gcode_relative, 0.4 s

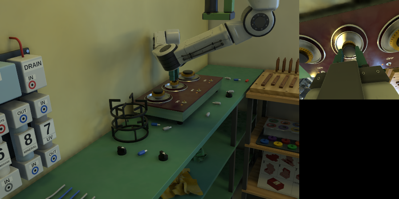R 799 -206 145, 0 0 -100, 0 -100 0, 38. Base. Camera 54 1236 658, 50 -79 -37, -86 -52 -6

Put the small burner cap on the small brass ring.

G91 G1 X0.3 Y-0.7 Z-10.4 A0.0 B0.0 C0.0 S29.0
